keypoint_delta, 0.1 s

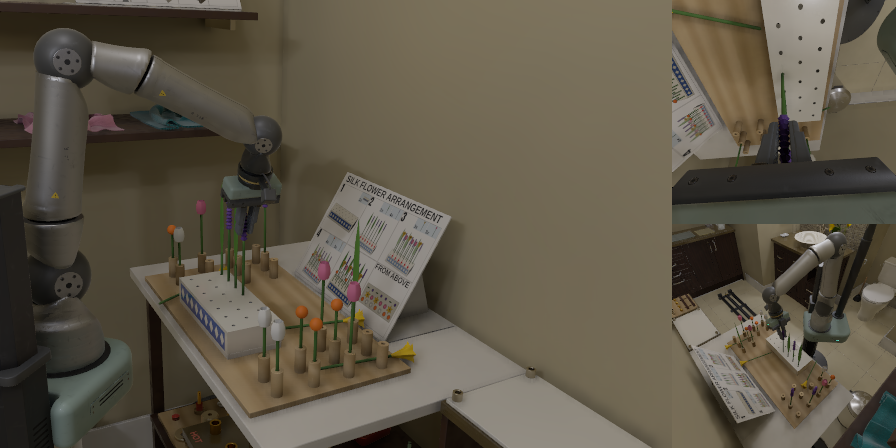R -172 447 1322, -19 93 30, -86 -1 -51, 12. Camera 670, 1 31 95, 100 -4 0

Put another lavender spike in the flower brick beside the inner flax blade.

R501501500513500508487500493
